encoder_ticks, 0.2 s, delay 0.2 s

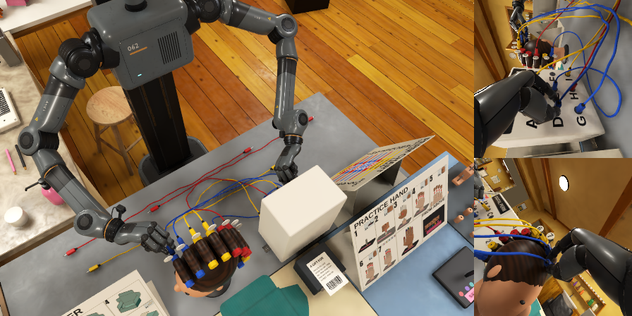R joints 14 55 -23 85 -17 27 53, 665 -274 261, 73 35 -58, 32 58 75, 0, tips 15 35 123, 24 56 125, 6 45 64, -14 43 57. L joints 36 64 -66 94 17 4 -3, 653 191 126, 74 -4 -67, -13 97 -20, 0, tips 16 -34 123, 24 -57 125, 6 -45 63, -14 -43 56. Torso joints 710. Camera 1031 -274 1196, -45 29 -84, 56 83 -1
2203,2678,1783,3017,1857,2356,2655,0,15,35,123,24,56,125,6,45,64,-14,43,57,2453,2775,1295,3116,2245,2094,2010,0,16,-34,123,24,-57,125,6,-45,63,-14,-43,56,710

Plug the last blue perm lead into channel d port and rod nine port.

2208,2676,1779,3011,1857,2356,2655,0,22,58,113,22,33,114,6,45,64,-14,43,57,2468,2768,1281,3097,2250,2102,2013,0,20,-46,119,23,-45,120,6,-45,63,-13,-43,56,710
